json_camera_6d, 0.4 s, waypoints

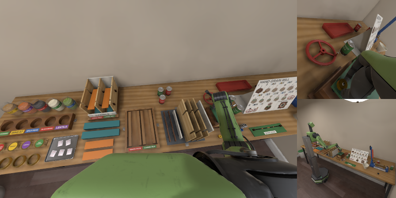R 507 61 758, 3 59 81, 92 -34 21, 5, tips 11 31 123, 16 58 125, 7 44 70, -10 40 62. Base. Head 0 58. Camera 803, 0 -53 -85
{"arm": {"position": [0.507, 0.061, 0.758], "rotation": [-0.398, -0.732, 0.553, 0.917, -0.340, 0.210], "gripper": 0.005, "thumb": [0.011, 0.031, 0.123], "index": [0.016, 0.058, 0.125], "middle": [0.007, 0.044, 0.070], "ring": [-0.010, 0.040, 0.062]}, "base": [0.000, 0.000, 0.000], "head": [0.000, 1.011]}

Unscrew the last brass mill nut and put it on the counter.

{"arm": {"position": [0.502, 0.059, 0.761], "rotation": [-0.623, -0.527, 0.578, 0.771, -0.537, 0.341], "gripper": 0.000, "thumb": [0.020, 0.060, 0.111], "index": [0.022, 0.027, 0.109], "middle": [0.007, 0.044, 0.066], "ring": [-0.010, 0.040, 0.058]}, "base": [0.000, 0.000, 0.000], "head": [0.000, 1.011]}
